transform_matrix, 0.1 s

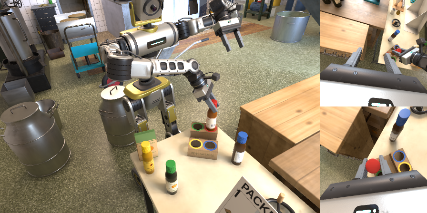R 484 15 176, 50 27 -82, 48 -88 0, 32. L 411 207 373, 66 -12 -75, -17 -98 0, 64. Base. Camera 898 -568 696, -66 47 -59, 61 79 -7
right matrix: 0.720 0.478 0.503 0.484 0.392 -0.878 0.274 0.015 0.573 -0.001 -0.820 0.176; gripper: 0.032
left matrix: 0.735 -0.173 0.656 0.411 -0.126 -0.985 -0.119 0.207 0.667 0.005 -0.745 0.373; gripper: 0.064
base: 0.000 0.000 0.000

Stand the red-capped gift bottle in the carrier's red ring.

right matrix: 0.720 0.478 0.502 0.484 0.392 -0.878 0.274 0.015 0.572 -0.001 -0.820 0.153; gripper: 0.000
